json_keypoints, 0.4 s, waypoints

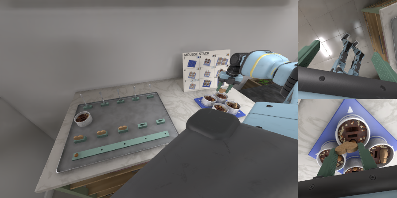R 270 -792 108, 0 0 -100, -88 -48 0, 44. L 303 332 335, -1 0 -100, 49 -87 -1, 110. Base. Head -39 42. Camera 149 -53 536, 57 -47 -67, -64 -77 0
{"right": {"points": [269.9, -792.0, 228.0, 298.1, -776.8, 108.0, 242.1, -807.1, 107.9]}, "left": {"points": [303.8, 331.8, 455.0, 334.7, 275.4, 334.6, 270.7, 388.5, 335.4]}, "base": [0.0, 0.0, 0.000], "head": [-0.689, 0.733]}

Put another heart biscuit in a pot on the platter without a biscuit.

{"right": {"points": [263.7, -813.6, 206.6, 292.0, -802.7, 86.5, 235.1, -826.4, 86.7]}, "left": {"points": [304.3, 331.7, 454.7, 335.1, 275.4, 334.3, 271.1, 388.6, 335.2]}, "base": [0.1, 0.0, 0.000]}
